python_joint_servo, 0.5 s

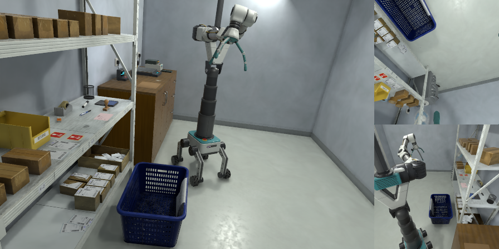R joints 90 -6 55 38 -72 -95 -30, 737 -457 1185, 14 -27 -95, 99 4 14, 175, tips 0 -124 183, 107 62 182, -107 62 182. Torso joints 443. Base. Camera 1875 -1318 1355, -80 48 -35, 47 87 10
arm.servo_j([1.568, -0.101, 0.965, 0.662, -1.248, -1.656, -0.531])
arm.gripper.move(0.175)
arm.move_thumb(0.000, -0.124, 0.183)
arm.move_index(0.107, 0.062, 0.182)
arm.move_middle(-0.107, 0.062, 0.182)
torso.move(0.443)
base.move(0.000, 0.000, 0.000)

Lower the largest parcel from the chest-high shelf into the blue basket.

arm.servo_j([1.583, -0.098, 1.017, 0.669, -1.311, -1.693, -0.477])
arm.move_thumb(0.000, -0.125, 0.183)
torso.move(0.445)
